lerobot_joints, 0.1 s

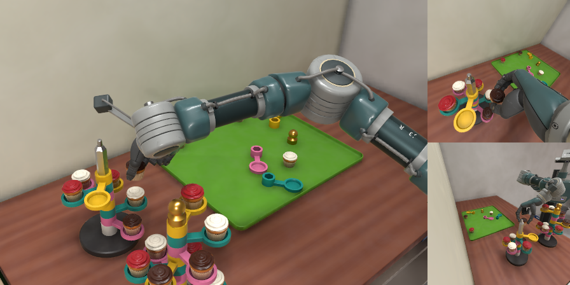R joints 114 30 -113 73 70 -98 140, 690 -256 210, 41 -5 -91, -11 -99 1, 31, tips 15 24 124, 23 70 125, 7 70 125, -10 42 57, -22 41 52. Torso joints 577. Base. Camera 432 463 778, 12 -82 -56, -98 -17 4
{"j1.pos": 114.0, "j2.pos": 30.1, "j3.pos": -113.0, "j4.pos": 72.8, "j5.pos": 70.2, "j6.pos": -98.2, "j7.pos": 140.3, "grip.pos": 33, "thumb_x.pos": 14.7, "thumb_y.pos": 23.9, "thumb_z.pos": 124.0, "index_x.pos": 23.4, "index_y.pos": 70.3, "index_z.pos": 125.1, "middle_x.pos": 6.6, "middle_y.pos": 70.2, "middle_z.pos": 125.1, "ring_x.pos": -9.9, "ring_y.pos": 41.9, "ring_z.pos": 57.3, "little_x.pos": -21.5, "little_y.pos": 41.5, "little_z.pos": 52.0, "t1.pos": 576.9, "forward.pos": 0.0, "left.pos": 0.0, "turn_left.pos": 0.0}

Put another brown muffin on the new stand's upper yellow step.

{"j1.pos": 111.4, "j2.pos": 20.3, "j3.pos": -112.0, "j4.pos": 59.9, "j5.pos": 71.7, "j6.pos": -98.8, "j7.pos": 138.4, "grip.pos": 17, "thumb_x.pos": 15.7, "thumb_y.pos": 30.0, "thumb_z.pos": 122.7, "index_x.pos": 22.9, "index_y.pos": 67.3, "index_z.pos": 124.6, "middle_x.pos": 6.5, "middle_y.pos": 67.8, "middle_z.pos": 124.5, "ring_x.pos": -10.1, "ring_y.pos": 41.7, "ring_z.pos": 57.5, "little_x.pos": -21.1, "little_y.pos": 40.9, "little_z.pos": 52.5, "t1.pos": 577.7, "forward.pos": 0.1, "left.pos": 0.1, "turn_left.pos": 0.0}
